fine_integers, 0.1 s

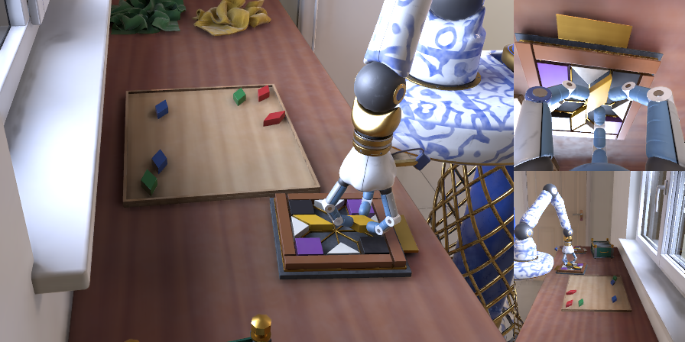R 306 286 43, -1 1 -100, 50 87 0, 30, tips 0 -24 133, 19 12 132, -19 12 132. Base. Camera 640 1050 667, -17 -82 -54, -98 18 3
30551,28564,4293,-8046,-30292,-72,2972,0,-2401,13255,1908,1185,13234,-1885,1157,13222,0,0,0

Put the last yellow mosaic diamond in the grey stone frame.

30603,28663,3668,-7911,-30329,-66,1475,0,-2111,13126,1800,903,13134,-1778,879,13122,12,5,0
